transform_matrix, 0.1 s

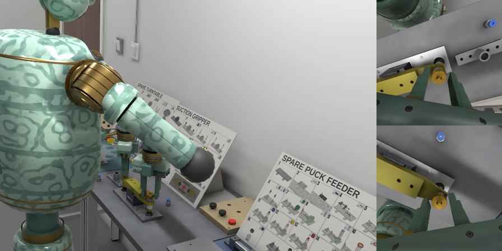R 308 -132 88, 0 0 -100, 50 -86 0, 34. L 343 65 89, 0 0 -100, 67 75 0, 34. Base. Camera -519 -1181 741, 65 70 -30, 75 -66 7
right matrix: 0.865 0.502 -0.003 0.308 0.502 -0.865 -0.001 -0.132 -0.003 0.000 -1.000 0.088; gripper: 0.034
left matrix: -0.746 0.666 0.002 0.343 0.666 0.746 0.005 0.065 0.002 0.005 -1.000 0.089; gripper: 0.034
base: 0.000 0.000 0.000

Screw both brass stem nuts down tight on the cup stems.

right matrix: 0.503 0.864 -0.002 0.308 0.864 -0.503 -0.003 -0.132 -0.003 0.000 -1.000 0.088
left matrix: -0.977 0.214 0.003 0.343 0.214 0.977 0.000 0.065 -0.003 0.000 -1.000 0.089
